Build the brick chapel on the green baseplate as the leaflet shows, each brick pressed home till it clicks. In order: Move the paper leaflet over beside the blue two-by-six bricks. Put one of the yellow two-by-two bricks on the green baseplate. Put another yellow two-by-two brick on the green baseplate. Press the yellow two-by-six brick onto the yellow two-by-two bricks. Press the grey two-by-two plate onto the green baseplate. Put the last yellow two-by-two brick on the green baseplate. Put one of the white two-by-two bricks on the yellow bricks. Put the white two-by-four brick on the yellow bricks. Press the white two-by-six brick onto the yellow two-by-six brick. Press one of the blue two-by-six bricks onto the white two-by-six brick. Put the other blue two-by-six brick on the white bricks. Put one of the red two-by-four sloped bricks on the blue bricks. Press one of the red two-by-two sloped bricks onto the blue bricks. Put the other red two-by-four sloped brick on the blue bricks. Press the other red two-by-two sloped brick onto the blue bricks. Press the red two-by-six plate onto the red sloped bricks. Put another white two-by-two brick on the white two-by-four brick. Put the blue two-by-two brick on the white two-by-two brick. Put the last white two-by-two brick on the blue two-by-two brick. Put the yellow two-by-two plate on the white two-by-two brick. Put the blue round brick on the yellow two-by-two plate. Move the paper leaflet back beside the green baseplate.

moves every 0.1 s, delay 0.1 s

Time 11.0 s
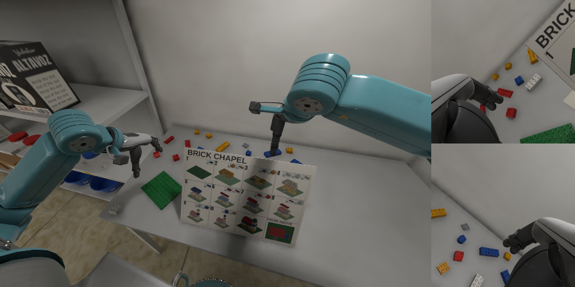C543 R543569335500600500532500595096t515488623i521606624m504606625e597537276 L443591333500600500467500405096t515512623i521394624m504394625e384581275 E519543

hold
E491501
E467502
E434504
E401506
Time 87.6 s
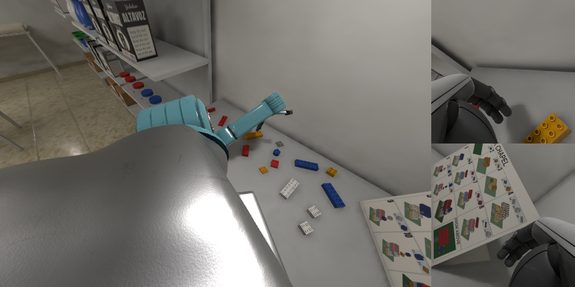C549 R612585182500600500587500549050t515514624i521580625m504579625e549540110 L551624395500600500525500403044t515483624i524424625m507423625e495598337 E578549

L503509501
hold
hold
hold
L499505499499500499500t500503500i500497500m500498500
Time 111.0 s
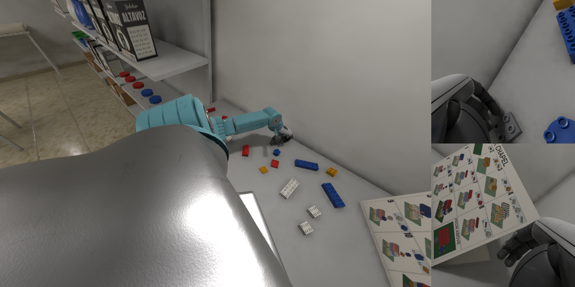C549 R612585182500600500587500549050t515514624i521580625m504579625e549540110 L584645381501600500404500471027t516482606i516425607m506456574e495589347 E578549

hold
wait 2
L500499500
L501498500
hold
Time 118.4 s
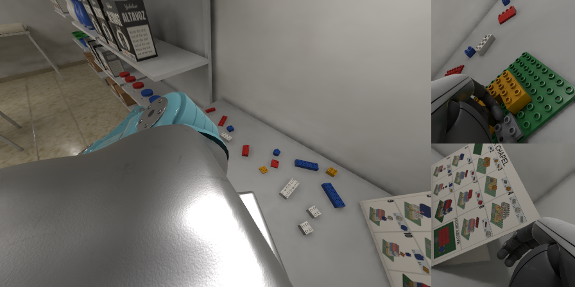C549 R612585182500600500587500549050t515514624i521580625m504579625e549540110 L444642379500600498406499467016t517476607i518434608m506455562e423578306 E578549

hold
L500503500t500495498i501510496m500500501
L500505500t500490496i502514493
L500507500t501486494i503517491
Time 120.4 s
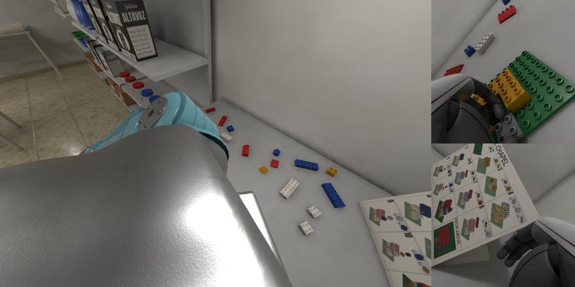C549 R612585182500600500587500549050t515514624i521580625m504579625e549540110 L444642379500600498406499466016t518476608i521434608m506455563e423578307 E578549

L500500500t499504500i500497500
L500498500t499505499i499491500m500502503
L500496500t499502499i497491500m500501505
L500494500t499501499i496493500m500502508
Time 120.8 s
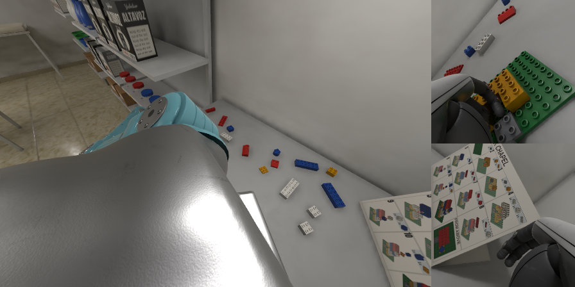C549 R612585182500600500587500549050t515514624i521580625m504579625e549540110 L444642379500600498406499467024t517481607i521428608m506456565e423578306 E578549

L500492500i497499500m500500506
Li498501500m500500505
Li499502500m500499503
hold
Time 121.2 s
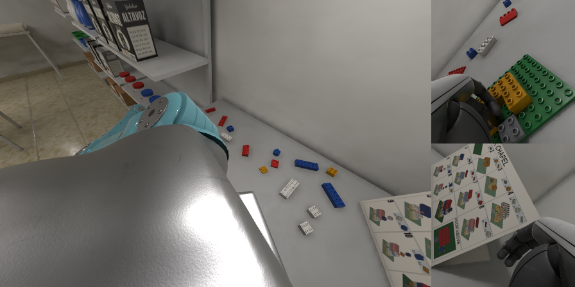C549 R612585182500600500587500549050t515514624i521580625m504579625e549540110 L444640379500600498406499467025t517481606i517425608m506457573e422577306 E578549

hold
Lt500495500i500505500m500500501
hold
Lt500496500i500505500
Li500505500
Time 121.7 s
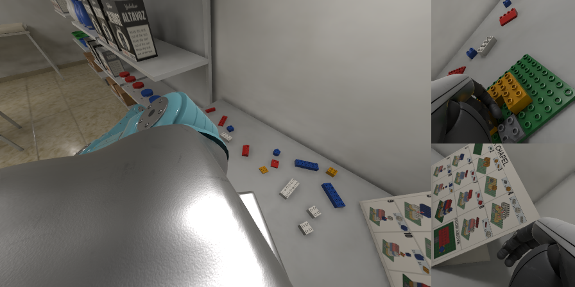C549 R612585182500600500587500549050t515514624i521580625m504579625e549540110 L444640379500600498406499467019t517477606i517430608m506456574e422577306 E578549

Li500505500
Lt501498500i501505500
Lt501497500i501505500
Lt501496500i501505500
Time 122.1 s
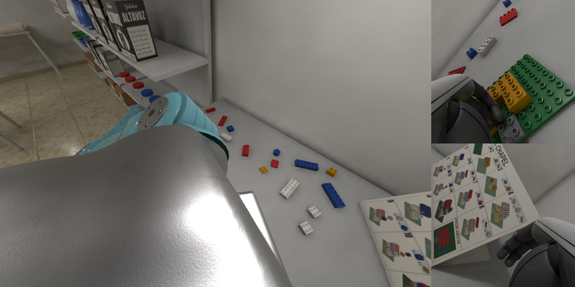C549 R612585182500600500587500549050t515514624i521580625m504579625e549540110 L444640379500600498406499467014t517475607i518435608m506456574e422577306 E578549

Lt500496500i500505500
Lt500496500i500505500
Lt500496500i500505500
Lt500496500
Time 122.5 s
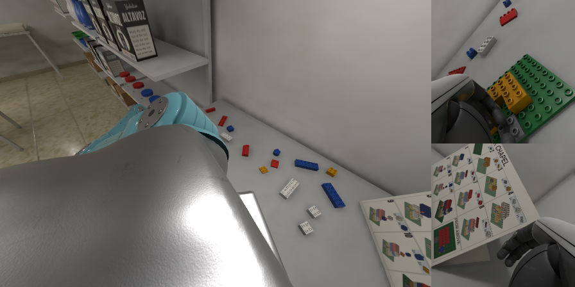C549 R612585182500600500587500549050t515514624i521580625m504579625e549540110 L444640379500600498406499467007t517471607i518441608m506456574e422577306 E578549

Lt500496500
Lt500496500
Lt500496500i500501500
Lt500496500
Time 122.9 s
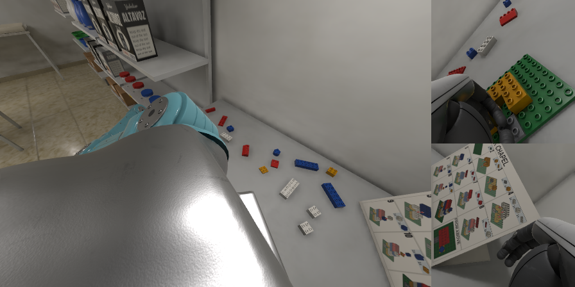C549 R612585182500600500587500549050t515514624i521580625m504579625e549540110 L444640379500600498406499467001t517466607i518444608m506456574e422577306 E578549

Lt500498500
Lt501498498i501504498m500500499
Lt500500499i500500499m499500500
L499500501502501500500t500499499i500502499m500500499
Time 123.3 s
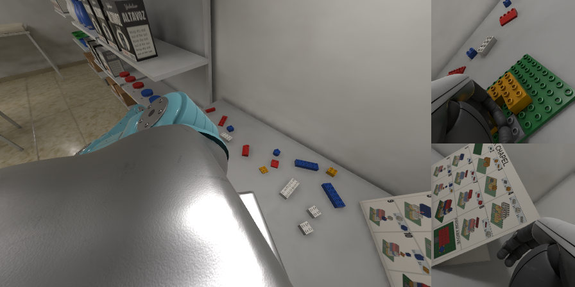C549 R612585182500600500587500549050t515514624i521580625m504579625e549540110 L444640379500600498406499467000t518463606i519446607m506457574e422577306 E578549

L498500501502502500500t500499501i500498501m500500501
Li500499501
hold
hold
L500503500
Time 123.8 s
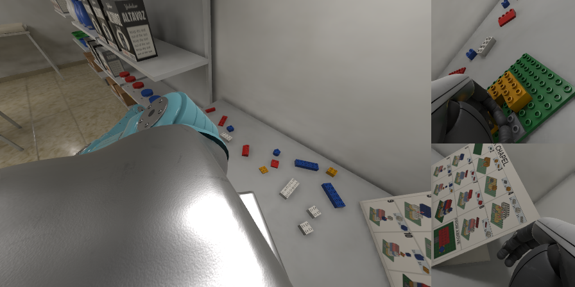C549 R612585182500600500587500549050t515514624i521580625m504579625e549540110 L443640379500600500405500468000t518462607i519444608m506457575e422577306 E578549

L500505500501500500500
L500506500
L499505500
L499506499
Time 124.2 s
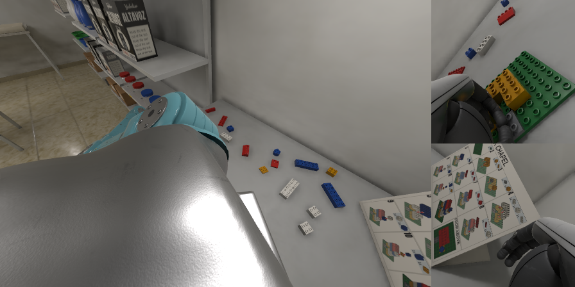C549 R612585182500600500587500549050t515514624i521580625m504579625e549540110 L443641379500600501405500468000t518462606i519445607m506457575e423578306 E578549

L498508499
L498509499
L498511499
Lt500501500i500501500m500500499
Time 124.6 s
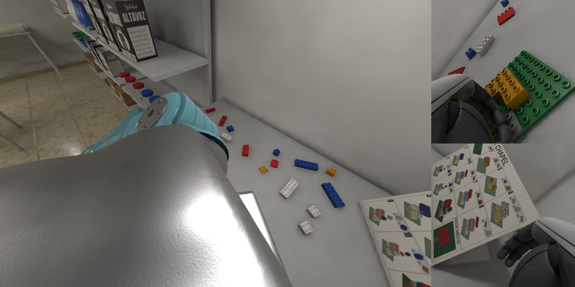C549 R612586182500600500587500549050t515514624i521580625m504579625e549540110 L443642380501600501405501468000t518461605i519444607m506457575e423578307 E578549

Lt500498499i500503499m500500497
Lt501495498i501505498
L499508499499500500500t501494499i501506498m500500497
Lm500500497
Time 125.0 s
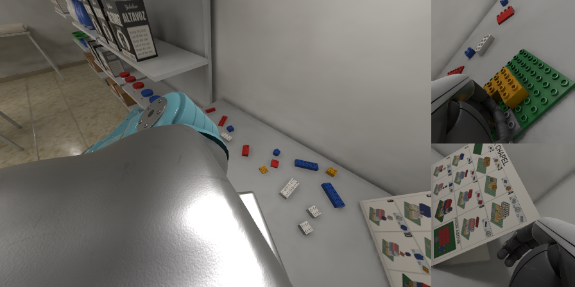C549 R612586182500600500587500549050t515514624i521580625m504579625e549540110 L443642380500600501405501468000t518458602i520447605m506456572e423579307 E578549

L499509499t501496500m500500497
L498510499i501504499m500500497
Lt500497500i500503499m500500497
Lt500498501i500503500m500500497
Li500502500m500500497
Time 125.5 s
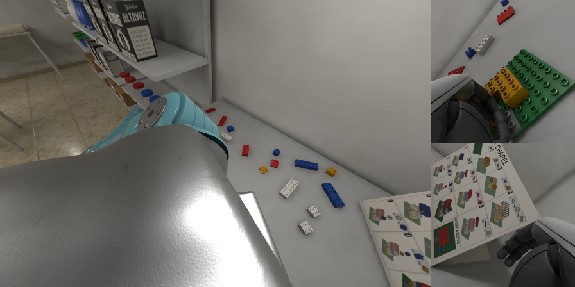C549 R612586182500600500587500549050t515514624i521580625m504579625e549540110 L443642380501600501405501468000t518458603i520447605m506456568e423579307 E578549

L499510499m500500497
Lt500499501m500500497
L499507499
L500504499m500499498
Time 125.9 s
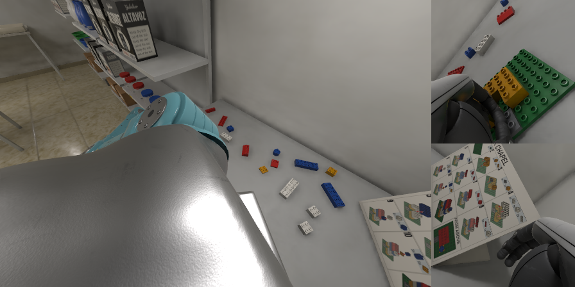C549 R612586182500600500587500549050t515514624i521580625m504579625e549540110 L443642380501600501405501468000t518458602i520447605m506456565e423579307 E578549

L500501499
L501498500
L501494500
L501492500t500500501i499500500
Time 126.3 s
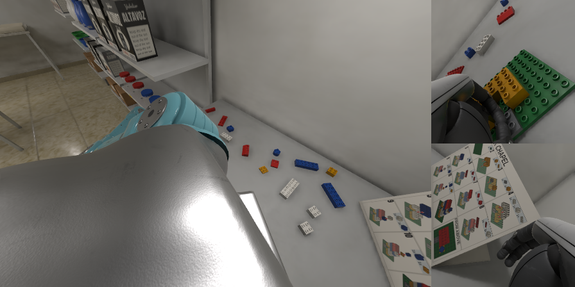C549 R612585182500600500587500549050t515514624i521580625m504579625e549540110 L443642379500600500405500468000t518458604i520447606m506455563e423578306 E578549

L500494500t500503503i499497502m500501508
L500498500
Lm500501507
hold
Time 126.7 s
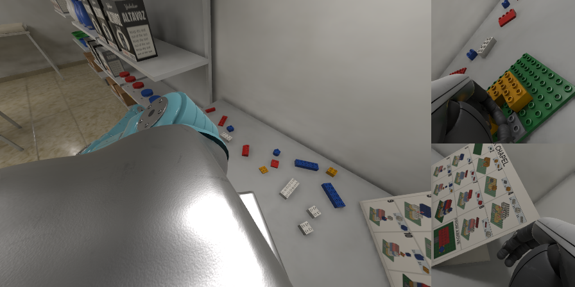C549 R612585182500600500587500549050t515514624i521580625m504579625e549540110 L443639379500600500405500468000t518460606i519445608m506456569e422577306 E578549

L500499500t500501500m500500502
L500495500m500500502
L500488500m500500502
L503478499m500500502
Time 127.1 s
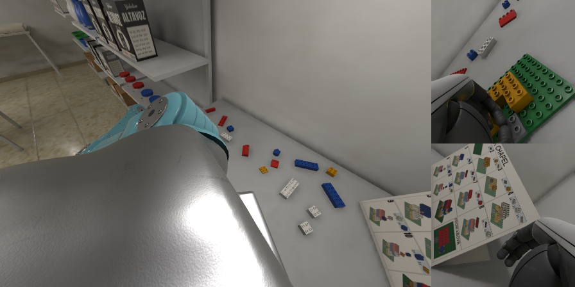C549 R612585182500600500587500549050t515514624i521580625m504579625e549540110 L443639379500600500405500468000t518462606i519444608m506457572e422577306 E578549

L509470498m500500502e496495494
L523468495500499500500e498499491
L535470492500497500500e499501490
L545478490500497500500
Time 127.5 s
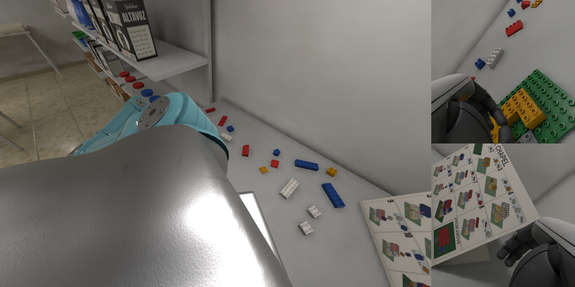C549 R612585182500600500587500549050t515514624i521580625m504579625e549540110 L448628378500600501405500468000t518462606i519444608m506457574e421575303 E578549

L550487488500497500500
L552494488500497499500
L552497488499496499500
L553499488499496499500
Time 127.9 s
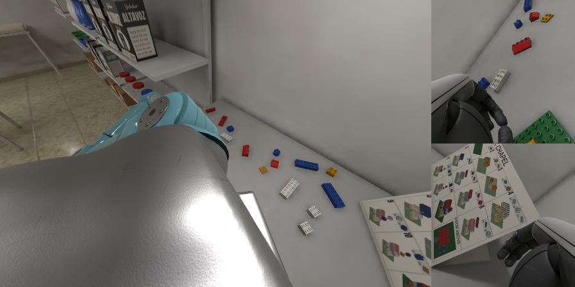C549 R612585182500600500587500549050t515514624i521580625m504579625e549540110 L468621373500600501407500463000t518462606i519444608m506457574e421577301 E578549

L553500488500497500500
L553500488500497500500
L553499488500496499500
L553499488500496499500e521521517
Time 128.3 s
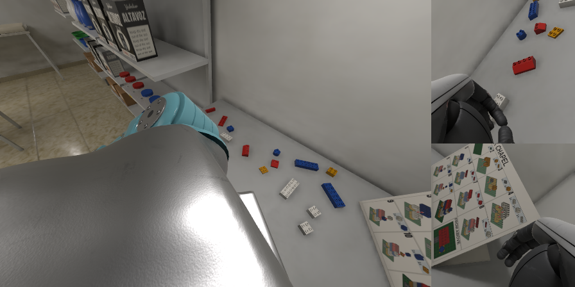C549 R612585182500600500587500549050t515514624i521580625m504579625e549540110 L491621368499600500409499459000t518462606i519444608m506457574e425581305 E578549

L552500488500497500500e521517522
L552500488500497500500e523515525
L553499488500497499500
L553499488500496499500
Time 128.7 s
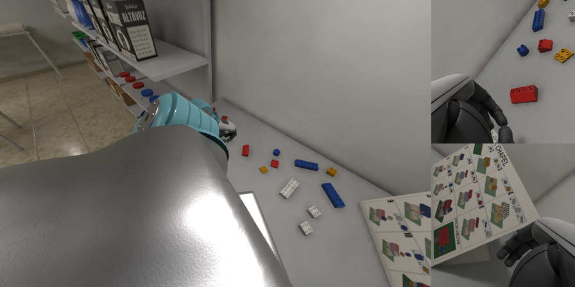C549 R612585182500600500587500549050t515514624i521580625m504579625e549540110 L513621363500600500411500454000t518462606i519444608m506457574e434589314 E578549

L553499488500496500500
L552500488500497500500
L552500488500497500500
L553500488500497499500
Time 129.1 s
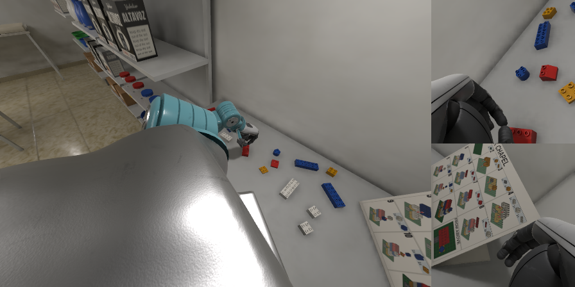C549 R612585182500600500587500549050t515514624i521580625m504579625e549540110 L536621358500600500414500449000t518462606i519444608m506457574e451596325 E578549

L553499488500497499500
L552499488500497500500
L552500488500497500500
L553500488501497499500
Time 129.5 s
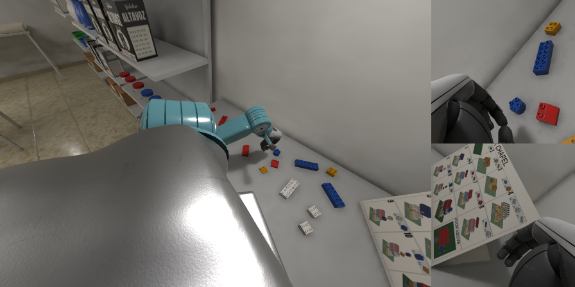C549 R612585182500600500587500549050t515514624i521580625m504579625e549540110 L558620353500600500416499445000t518462606i519444608m506457574e472601332 E578549

L553499487500497499500
L553499487500496499500
L552500488500496499500
L552500488500497500500
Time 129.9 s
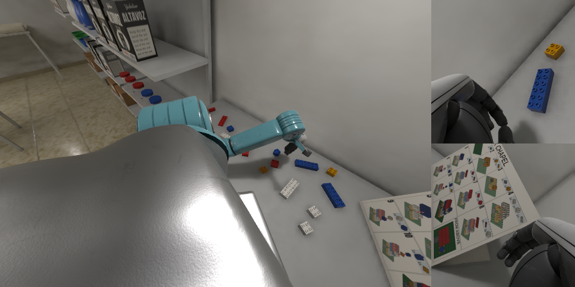C549 R612585182500600500587500549050t515514624i521580625m504579625e549540110 L581620348500600500419500441000t518462606i519444608m506457574e495602331 E578549

L553499488500497500500
L553500487500497499500
L552501487500497499500
L552502488500497499500
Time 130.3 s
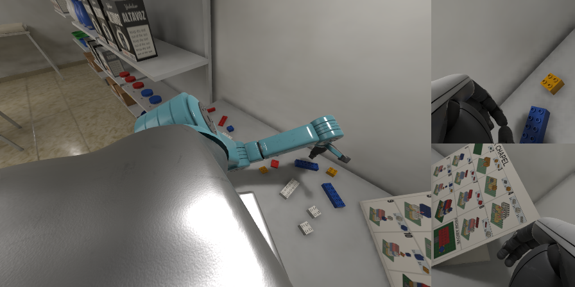C549 R612585182500600500587500549050t515514624i521580625m504579625e549540110 L604620343499600500423499437000t518462606i519444608m506457574e517598325 E578549

L552504488500497499500
L546509489500497499500e536475488
L537512491e528475495
L523514495500499499500e517484497
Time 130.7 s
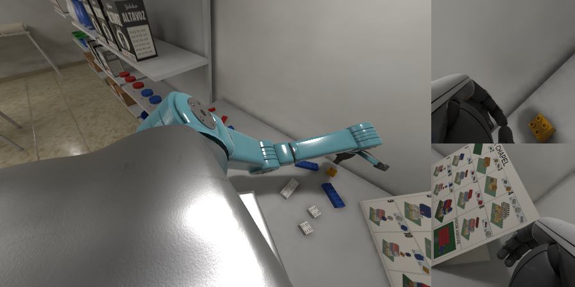C549 R612585182500600500587500549050t515514624i521580625m504579625e549540110 L625622338499600500426499433000t518462606i519444608m506457574e535588318 E578549

L512514497500499499500e508493496
L504510499e501499497
hold
hold
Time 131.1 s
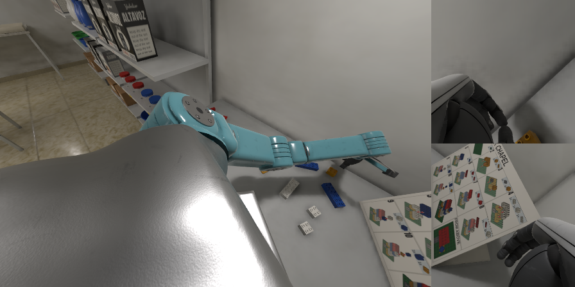C549 R612585182500600500587500549050t515514624i521580625m504579625e549540110 L632627337499600500427500432000t518462606i519444608m506457574e541583317 E578549

L500501499
hold
Lt500504505i499495506m500500504
Lt500515514i497480516m499495523
Lt500531518i501463517m498472544
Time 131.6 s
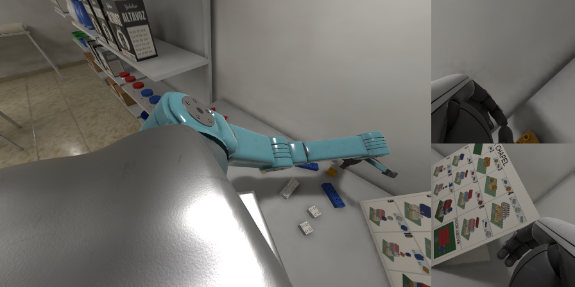C549 R612585182500600500587500549050t515514624i521580625m504579625e549540110 L632627337500600500427500432000t517463607i518443610m506457575e541583317 E578549

Lt501540512i504462509m498452545
Lt499533504i505474501m500444527
Lt498521498i505488498m502465507
Lt497510498i504493499m502480500
